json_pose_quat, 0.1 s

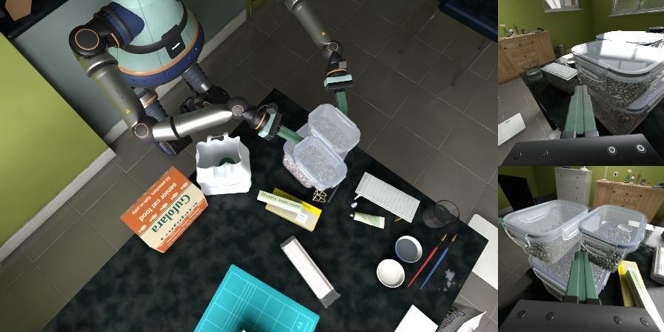R 699 -8 910, 88 32 -36, 34 -94 -2, 0. L 752 146 906, 73 -63 -26, -66 -75 -1, 0. Camera 838 -451 1841, -22 28 -94, 76 64 1
{"right": {"position": [0.699, -0.008, 0.910], "rotation": [0.106, -0.814, -0.135, -0.555], "gripper": 0.000}, "left": {"position": [0.752, 0.146, 0.906], "rotation": [0.209, 0.743, -0.281, 0.571], "gripper": 0.000}}

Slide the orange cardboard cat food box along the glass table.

{"right": {"position": [0.706, 0.000, 0.911], "rotation": [0.103, -0.813, -0.128, -0.559]}}
